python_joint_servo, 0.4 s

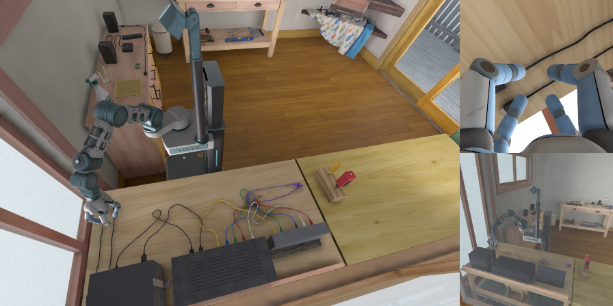R joints -29 -26 38 86 -9 41 44, 464 523 49, 4 27 -96, 95 29 12, 49, tips 0 -34 158, 34 0 158, 0 34 158, -34 0 158. Torso joints 558. Base. Camera 32 959 1083, -19 -54 -82, -97 25 7
arm.servo_j([-0.502, -0.455, 0.669, 1.506, -0.159, 0.710, 0.770])
arm.gripper.move(0.049)
arm.move_thumb(0.000, -0.034, 0.158)
arm.move_index(0.034, 0.000, 0.158)
arm.move_middle(0.000, 0.034, 0.158)
arm.move_ring(-0.034, 0.000, 0.158)
torso.move(0.558)
base.move(0.000, 0.000, 0.000)

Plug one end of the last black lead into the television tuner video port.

arm.servo_j([-0.466, -0.508, 0.734, 1.350, -0.028, 1.017, 0.295])
